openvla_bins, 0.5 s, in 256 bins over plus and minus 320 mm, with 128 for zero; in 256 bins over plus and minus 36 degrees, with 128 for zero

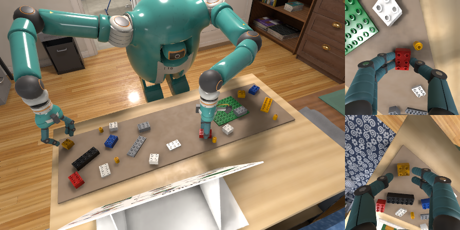R -415 84 792, 5 71 70, 48 -63 61, 39, tips 0 -29 145, 12 28 146, -12 28 146. L 130 62 818, 5 71 70, -10 70 -70, 29, tips 0 23 146, 12 -23 147, -12 -23 147. Base. Camera 1436, -5 -71 -70

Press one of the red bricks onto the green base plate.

128 128 128 128 128 128 80 128 128 128 128 128 128 128 128 128 132 115 125 128 116 114 22 128 119 124 128 135 125 128 135 125 128 128 128
